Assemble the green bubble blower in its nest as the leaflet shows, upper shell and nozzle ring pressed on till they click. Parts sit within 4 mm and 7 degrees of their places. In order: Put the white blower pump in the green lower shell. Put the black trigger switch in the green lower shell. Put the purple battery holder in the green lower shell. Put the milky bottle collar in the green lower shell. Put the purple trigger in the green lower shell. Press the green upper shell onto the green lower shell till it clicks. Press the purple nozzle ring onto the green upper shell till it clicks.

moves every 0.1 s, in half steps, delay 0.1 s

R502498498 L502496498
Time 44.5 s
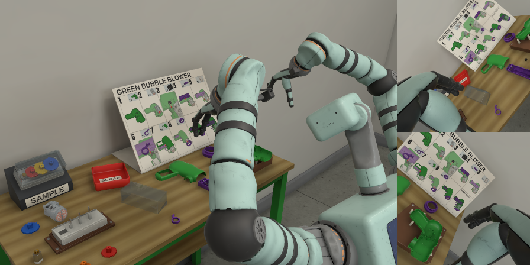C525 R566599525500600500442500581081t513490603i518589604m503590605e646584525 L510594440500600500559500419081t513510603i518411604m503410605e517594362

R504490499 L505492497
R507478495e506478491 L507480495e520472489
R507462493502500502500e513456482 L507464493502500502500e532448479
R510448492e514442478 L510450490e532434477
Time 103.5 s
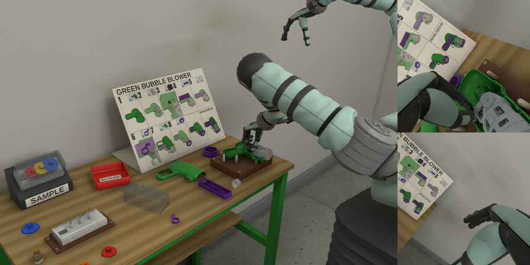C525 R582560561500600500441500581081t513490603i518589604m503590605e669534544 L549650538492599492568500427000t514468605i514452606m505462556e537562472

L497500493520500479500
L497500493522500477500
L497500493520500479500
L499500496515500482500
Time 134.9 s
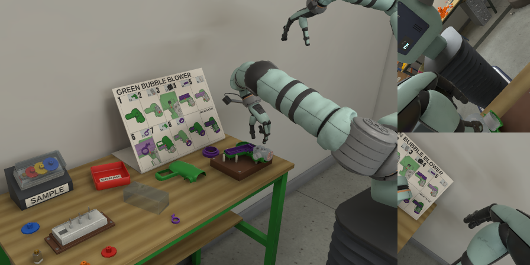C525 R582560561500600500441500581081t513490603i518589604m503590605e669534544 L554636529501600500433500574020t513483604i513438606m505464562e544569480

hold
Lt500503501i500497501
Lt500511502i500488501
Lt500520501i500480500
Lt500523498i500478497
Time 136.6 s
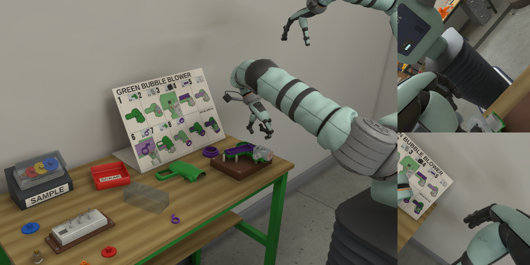C525 R582560561500600500441500581081t513490603i518589604m503590605e669534544 L554634529501600500433500574030t513491593i513433593m505463562e544567480

Lt500496499i500502499
L501498496502498498500t499500499i500502499
L500502498505496495500t499499500i500504499m500500498
L498506500510490492500t500500501i500500501m499500500e487506492
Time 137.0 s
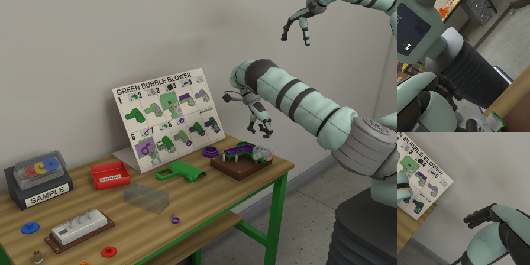C525 R582560561500600500441500581081t513490603i518589604m503590605e669534544 L554634529501600501433500574021t514484590i514437591m505463562e543568480

L494510501515484486500t500499500i500502500m500500499
L491510503521476483500i500499501m500500501e465506469
L491510507526468480500i500499500e458508462
L488504510529458475500e450512449
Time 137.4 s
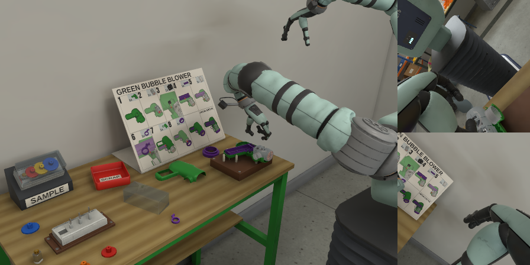C525 R582560561500600500441500581081t513490603i518589604m503590605e669534544 L553637531510599512424499565020t513484590i514439591m505463562e538568475

L481496515529446471500e446516440
L470486521530432469500e445516432
L455478523530420467500e445516419
L435466521527410464500e449516408
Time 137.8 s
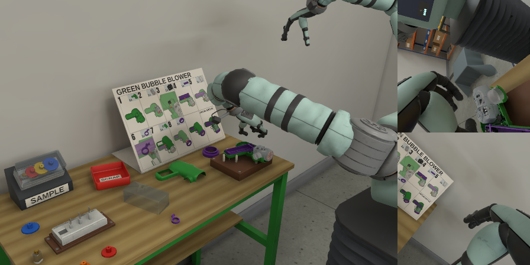C525 R582560561500600500441500581081t513490603i518589604m503590605e669534544 L549636536519590539405506531020t513484590i514438592m505463562e526570461

L411462511521400461500e455516397
L390462493513392460500
L371466471506386456500
L359474445500384455500
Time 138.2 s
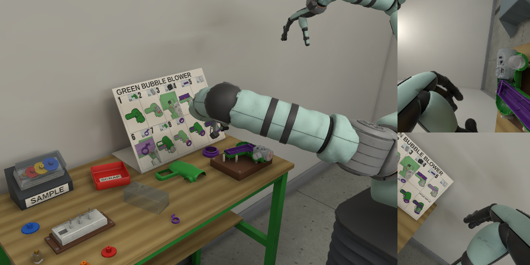C525 R582560560500600500441500581081t513490603i518589604m503590605e669534544 L530629539504580560413533462020t513484590i514438592m505463562e517572439

L358488416494384454500
L367502389490388454500
L385514366486394455500
L410522352481400458500e521494404
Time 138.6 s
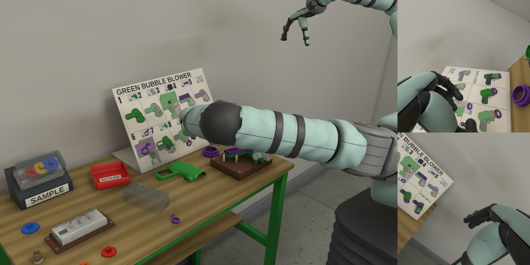C525 R582560560500600500441500581081t513490603i518589604m503590605e669534544 L498627522483585550486548413020t513484590i514438592m505463562e515573413

L436526345476410461500e528492411
L462528345476420465500
L485526355475428469500
L500520370476440474500
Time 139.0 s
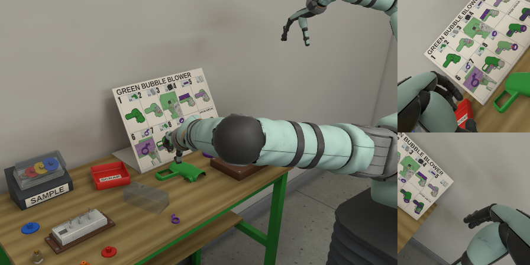C525 R582560560500600500441500581081t513490603i518589604m503590605e669535544 L483634488485596524557528423020t513484590i514438592m505463562e521570393

L511514388477450478500
L516508407481460482500
L516506432486472485500
L513502458490482490500
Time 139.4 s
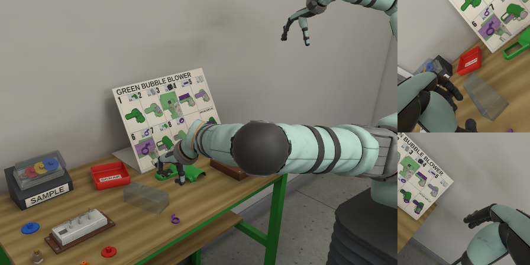C525 R582560560500600500441500581081t513490603i518589604m503590605e669535544 L484638462496600505586506449020t513484590i514438592m505463562e528568382

L508498479
hold
hold
L504496501
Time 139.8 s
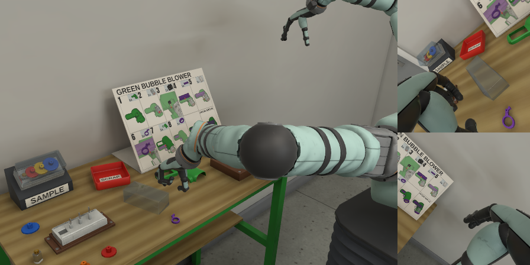C525 R582560561500600500441500581081t513490603i518589604m503590605e669535544 L486638456500600500590500455020t513484590i514438592m505463562e530568379

hold
L502510500
L502532498
L502550500
